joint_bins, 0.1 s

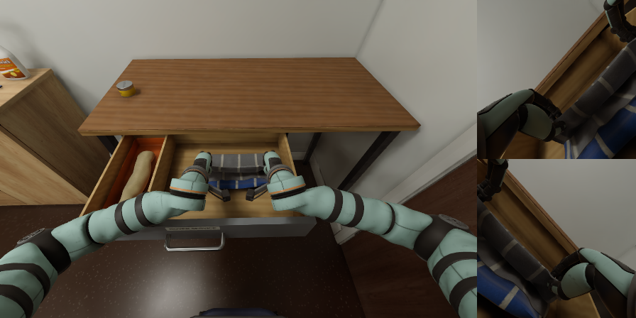R joints 57 41 -58 116 28 -98 107, 567 -89 60, 40 1 -92, 92 1 40, 0, tips 14 36 102, 18 48 104, 3 49 104. L joints 51 38 -51 117 25 -99 102, 564 95 60, 40 1 -92, -92 -1 -40, 0, tips 13 -36 102, 17 -48 104, 3 -49 104. Torso joints 147. Base. Head 0 36. Camera 214 0 529, 64 0 -77, 0 -100 0

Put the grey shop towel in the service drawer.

127 128 128 128 128 128 128 0 128 128 128 128 128 128 128 128 128 128 128 127 129 129 127 130 2 128 128 128 128 128 128 128 128 128 128 128 128 128 128 128
